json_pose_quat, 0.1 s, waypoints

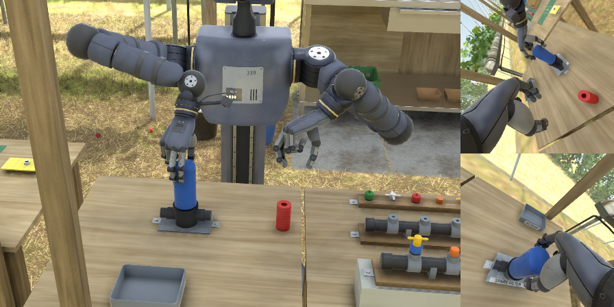R 482 -137 165, 0 1 -100, 96 -28 0, 68, tips 15 5 124, 24 88 125, 6 88 125, -10 40 66, -22 39 59. L 544 144 235, 31 -5 -95, 6 100 -3, 43, tips 15 -18 124, 24 -76 125, 7 -76 125, -10 -40 66, -22 -39 60. Base. Camera 1762 42 930, -87 -4 -49, -5 100 0
{"right": {"position": [0.482, -0.137, 0.165], "rotation": [0.003, -0.799, -0.601, -0.002], "gripper": 0.068, "thumb": [0.015, 0.005, 0.124], "index": [0.024, 0.088, 0.125], "middle": [0.006, 0.088, 0.125], "ring": [-0.010, 0.040, 0.066], "little": [-0.022, 0.039, 0.059]}, "left": {"position": [0.544, 0.144, 0.235], "rotation": [0.156, 0.027, 0.987, -0.021], "gripper": 0.043, "thumb": [0.015, -0.018, 0.124], "index": [0.024, -0.076, 0.125], "middle": [0.007, -0.076, 0.125], "ring": [-0.010, -0.040, 0.066], "little": [-0.022, -0.039, 0.060]}, "base": [0.000, 0.000, 0.000]}

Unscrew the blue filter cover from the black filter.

{"right": {"rotation": [0.003, -0.919, -0.394, 0.002], "thumb": [0.015, 0.006, 0.124], "middle": [0.006, 0.089, 0.125], "ring": [-0.010, 0.041, 0.066], "little": [-0.021, 0.039, 0.060]}, "left": {"position": [0.544, 0.144, 0.234], "rotation": [0.158, 0.021, 0.987, -0.025], "thumb": [0.015, -0.017, 0.124], "index": [0.023, -0.074, 0.125], "little": [-0.021, -0.039, 0.060]}}
